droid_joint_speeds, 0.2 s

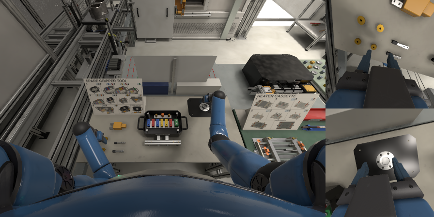R joints 15 24 66 8 -63 -16, 666 -342 106, 47 0 -88, 0 -100 0, 70. L joints 35 -6 110 0 -104 -25, 337 399 112, 0 0 -100, 17 -98 0, 48. Torso joints 845. Base. Head 0 58. Camera 99 -1 906, 53 0 -85, 0 -100 0

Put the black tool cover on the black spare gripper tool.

[0.13, 0.15, -0.55, 0.15, 0.47, -0.25, 0.25, 0.00, 0.00, 0.00, 0.00, 0.00, 0.00, 0.49, 0.000, 0.000, 0.000, 0.00, 0.00, 0.00]
